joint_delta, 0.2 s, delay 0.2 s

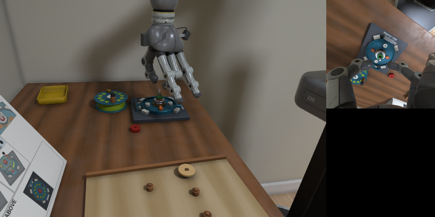R joints 88 37 60 115 -59 62 -130, 430 -309 888, 0 -1 -100, -31 95 -1, 36, tips 0 -32 158, 30 124 157, 0 27 160, -30 122 159. Torso joints 698. Base. Camera 639 310 1143, -30 -84 -46, -95 32 5

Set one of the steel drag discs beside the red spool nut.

R468534455513468449550499t500501500i500501499m500500500r500503498
